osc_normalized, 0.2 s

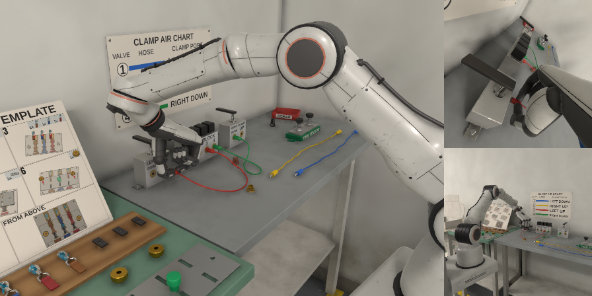R 718 111 25, 0 0 -100, 8 -100 0, 0, tips 24 54 153, 26 80 155, 9 64 89, -15 61 80, -31 59 72. Base. Camera -45 627 479, 69 -62 -38, -67 -74 0

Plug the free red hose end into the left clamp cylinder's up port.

[0.031, 0.010, -0.001, -0.014, -0.004, -0.001, 1.00, 0.000, 0.000, 0.000, 0.000, 0.000, 0.000, 0.000, 0.000, 0.000, 0.000, 0.000, 0.000, 0.000, 0.000, 0.000, 0.000, 0.000, 0.000]
